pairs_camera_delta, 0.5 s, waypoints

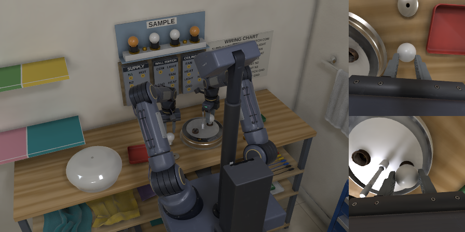R 193 11 1846, 3 81 59, 53 -51 68, 46. L -24 76 1759, 3 81 58, -99 12 -12, 32. Base. Camera 2042, -3 -81 -58

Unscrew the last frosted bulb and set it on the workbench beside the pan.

R: position x=+0 y=+0 z=+0 rotation rx=-0.5 ry=-11.3 rz=-8.2 grip=-3 | L: position x=+0 y=+0 z=+1 | base forward=+0 left=+0 turn_left=+0.0
